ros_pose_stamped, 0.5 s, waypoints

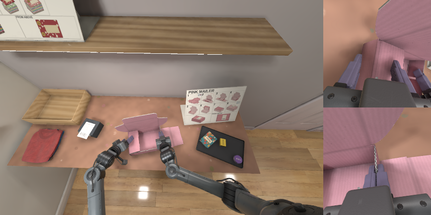R 463 -77 50, 82 -3 -57, -5 -100 -1, 6. L 474 153 83, 56 -44 -70, -5 -86 51, 61. Base. Camera 224 -18 877, 47 -13 -87, -27 -96 0
right_pose: {position: {x: 0.4626, y: -0.0774, z: 0.0504}, orientation: {x: 0.885, y: -0.023, z: 0.465, w: 0.005}}
right_gripper: {position: 0.0056}
left_pose: {position: {x: 0.4744, y: 0.1529, z: 0.0831}, orientation: {x: 0.919, y: 0.056, z: 0.291, w: 0.259}}
left_gripper: {position: 0.0613}
base: {forward: 0.0000, left: 0.0000, turn_left: 0.000}

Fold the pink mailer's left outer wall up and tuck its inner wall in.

right_pose: {position: {x: 0.4614, y: -0.0784, z: 0.0400}, orientation: {x: 0.887, y: -0.015, z: 0.462, w: 0.008}}
right_gripper: {position: 0.0000}
left_pose: {position: {x: 0.4716, y: 0.1396, z: 0.0592}, orientation: {x: 0.947, y: 0.017, z: 0.285, w: 0.150}}
left_gripper: {position: 0.0616}
base: {forward: 0.0000, left: -0.0001, turn_left: 0.000}
